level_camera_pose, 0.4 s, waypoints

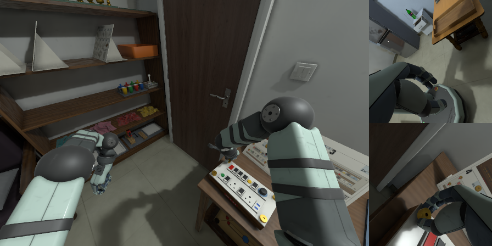R 245 568 433, 0 100 -2, 74 1 68, 17, tips 12 26 105, 20 54 106, 5 57 105, -8 34 49. L -345 533 275, 0 100 1, 24 -1 97, 31, tips 13 -17 104, 19 -61 106, 5 -61 105, -8 -34 55. Base. Camera 1413, 0 59 81, 100 0 0
R561642358500600498574501568017t500500500i500500500m500500500r500500500 L414633319500600501524499597031t500500500i500500500m500500500r500500500 B500500500

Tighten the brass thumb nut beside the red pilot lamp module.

R562642359500600499598500480001t500511497i499496498m500495498r500502498 Li500499500
